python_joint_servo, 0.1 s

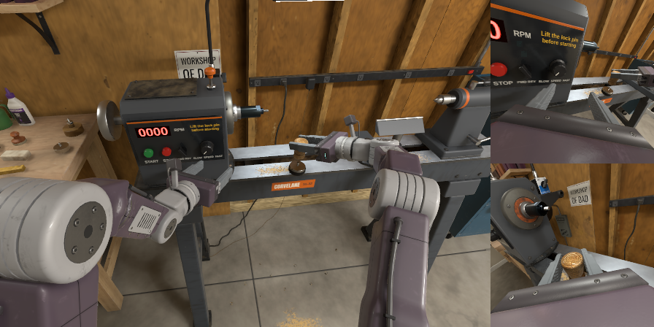R joints 28 59 56 80 63 -108, 692 -268 113, 72 61 -34, 64 -77 -1, 43. L joints -14 22 127 -19 -42 10, 571 5 133, 85 -43 -30, -45 -89 -1, 76. Torso joints 600. Camera 26 -12 612, 76 -10 -65, -13 -99 0
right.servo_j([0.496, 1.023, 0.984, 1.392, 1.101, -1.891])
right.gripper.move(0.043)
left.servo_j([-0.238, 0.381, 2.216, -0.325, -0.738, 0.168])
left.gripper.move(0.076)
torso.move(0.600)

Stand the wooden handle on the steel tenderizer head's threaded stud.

right.servo_j([0.494, 1.032, 0.996, 1.399, 1.092, -1.921])
right.gripper.move(0.033)
left.servo_j([-0.343, 0.500, 2.107, -0.297, -0.744, 0.151])
